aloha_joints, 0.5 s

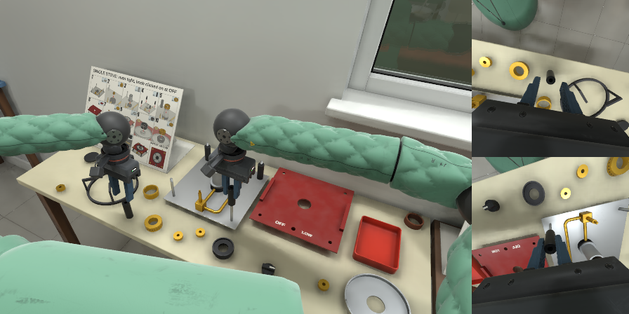R joints 104 -2 -90 104 -77 86 -88, 509 307 140, 0 0 -100, -22 98 0, 20. L joints 57 119 -58 140 106 -85 37, 328 560 102, -11 -2 -99, -22 98 0, 40. Torso joints 458. Base. Camera 68 -67 731, 60 49 -63, 64 -76 2
[0.991, 2.083, -1.005, 2.449, 1.843, -1.485, 0.640, 0.36, 1.819, -0.026, -1.579, 1.807, -1.338, 1.495, -1.540, 0.18, 0.458, 0.000, 0.000, 0.000]

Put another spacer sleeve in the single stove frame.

[0.991, 2.083, -1.005, 2.449, 1.844, -1.485, 0.640, 0.36, 1.812, -0.027, -1.586, 1.810, -1.347, 1.489, -1.538, 0.16, 0.458, 0.000, 0.000, 0.000]
